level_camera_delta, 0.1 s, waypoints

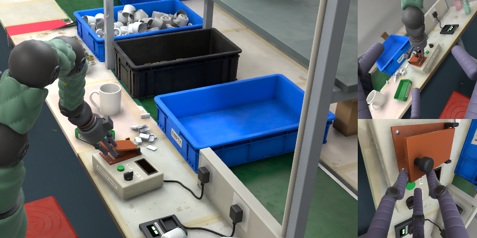R -177 1095 1610, 44 85 29, 33 -46 83, 33. L -511 883 1584, 97 15 -18, -20 12 -97, 102. Camera 1209, 2 52 86, 100 -4 0

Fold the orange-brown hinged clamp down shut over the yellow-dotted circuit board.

R496515497500500500500 L500500500500500500500
